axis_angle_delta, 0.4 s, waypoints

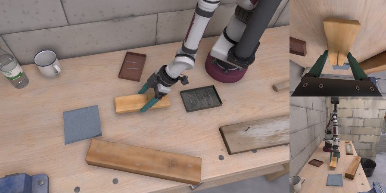R 192 358 921, 40 35 -85, -66 75 0, 62. Camera -50 730 1629, 29 -46 -84, -84 -54 1

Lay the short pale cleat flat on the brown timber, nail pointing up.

position: 0.0 0.0 3.8; rotation: 0.89 -0.45 -0.09 0.5; gripper: 4.5
